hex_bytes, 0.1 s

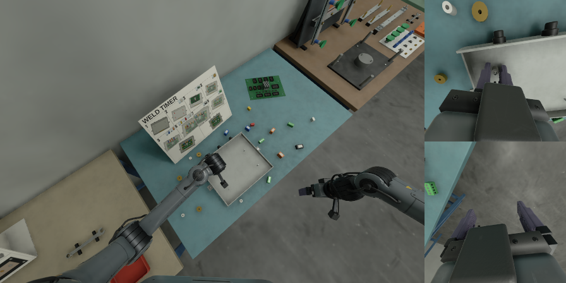R 443 778 60, 0 100 0, 100 0 -3, 94. L 1 844 182, -4 99 13, 94 0 34, 22. Base. Camera 1714, 0 93 36, 100 0 0

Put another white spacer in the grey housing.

8008008008008008000008357E27697F67FC7E2A2B800800800
